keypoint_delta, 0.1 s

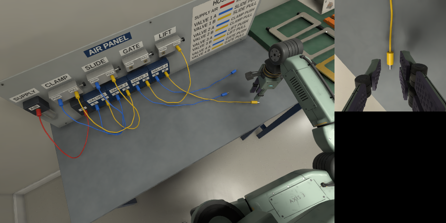R 349 667 403, 3 100 -1, 8 0 100, 28. Base. Camera 753, -7 89 44, 100 8 0

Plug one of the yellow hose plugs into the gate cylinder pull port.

R500515500500500500500500500 B500500500
